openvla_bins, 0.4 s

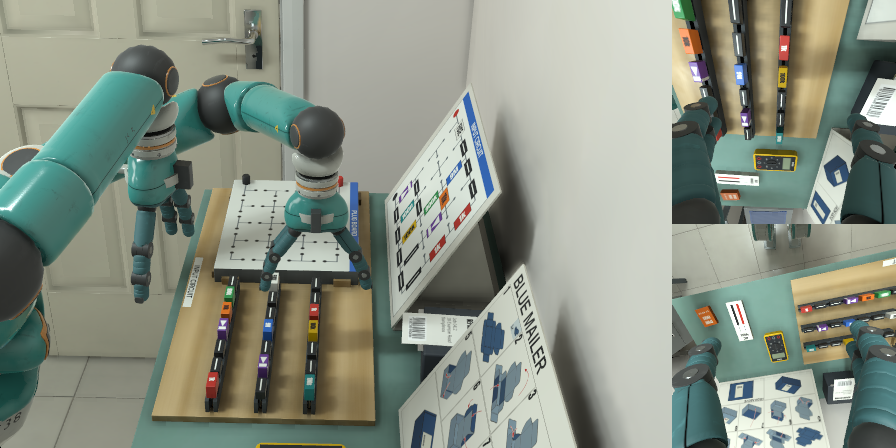R -216 39 1137, -2 86 52, 16 -51 85, 126, tips 0 -75 146, 12 74 147, -12 74 147. L -30 81 1359, -2 88 48, 100 2 0, 126, tips 0 75 145, 12 -74 147, -12 -74 147. Base. Camera 931, 2 -85 -52

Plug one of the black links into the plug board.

128 128 128 128 128 128 255 128 128 128 128 128 128 128 128 128 125 136 114 135 129 126 255 128 128 128 128 128 128 128 128 128 128 128 128
